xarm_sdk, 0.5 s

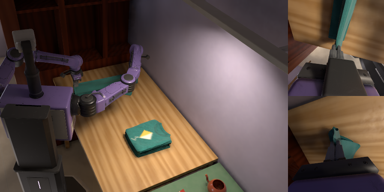R 648 -504 909, 20 -1 -98, -88 -43 -18, 6. L 467 -110 909, 16 8 -98, -88 -43 -18, 4. Base. Camera -1060 -436 2119, 76 -7 -64, -2 -100 8
right.set_servo_cartesian([648.5, -504.3, 909.1, -169.7, -5.3, -65.0])
right.set_gripper_position(57)
left.set_servo_cartesian([466.8, -110.0, 909.4, -169.8, -0.1, -63.9])
left.set_gripper_position(40)
base.move(0.0, 0.0, 0.0)

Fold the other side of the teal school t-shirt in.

right.set_servo_cartesian([678.4, -490.2, 939.3, -164.6, -6.9, -66.1])
right.set_gripper_position(58)
left.set_servo_cartesian([496.6, -94.9, 939.9, -164.7, 0.2, -63.9])
left.set_gripper_position(59)
base.move(-0.2, 0.0, 0.0)
